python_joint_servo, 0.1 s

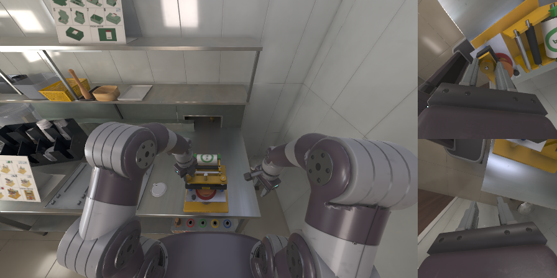R joints 8 -7 30 121 0 37 57, 317 -227 292, -1 0 -100, 91 41 -1, 43. L joints -15 6 29 107 0 38 -119, 383 101 277, 1 0 -100, 71 -70 1, 38. Torso joints 850. Base. Camera 24 0 880, 72 0 -69, 0 -100 0
right.servo_j([0.147, -0.124, 0.517, 2.119, 0.003, 0.639, 0.995])
right.gripper.move(0.043)
left.servo_j([-0.265, 0.110, 0.500, 1.862, 0.001, 0.662, -2.082])
left.gripper.move(0.038)
torso.move(0.850)
base.move(0.000, 0.000, 0.000)

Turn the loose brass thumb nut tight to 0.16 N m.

left.servo_j([-0.264, 0.107, 0.501, 1.865, 0.002, 0.659, -1.579])
